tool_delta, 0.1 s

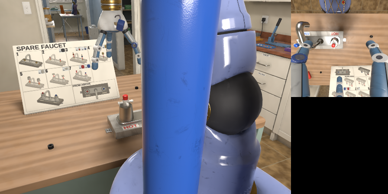R -100 181 694, 0 100 1, -99 0 14, 142, tips 0 -82 147, 71 41 147, -71 41 147. Base. Camera 1290, 0 41 91, 100 1 0

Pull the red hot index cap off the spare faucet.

R501501500500500500500t500500500m500500500 B515475500
